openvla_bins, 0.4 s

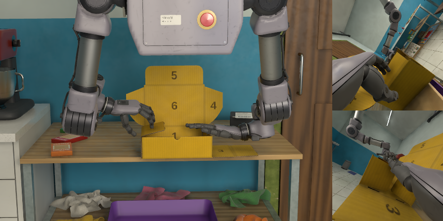R 144 139 1842, -67 74 5, -74 -67 -1, 29, tips 53 105 74, 30 143 97, 5 154 102, -20 145 97, -44 120 87. L -82 63 1825, 49 72 49, -87 45 20, 56, tips 16 -7 124, 23 -78 125, 5 -79 125, -14 -86 122, -37 -89 109. Base. Camera 1309, -1 -98 -18

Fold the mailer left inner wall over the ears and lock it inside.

128 127 127 125 128 127 85 127 128 127 128 128 128 128 128 128 128 128 128 128 128 128 138 154 140 142 119 155 123 128 126 128 128 127 128 128 133 128 128 133 128 129 132 128 128 128 128
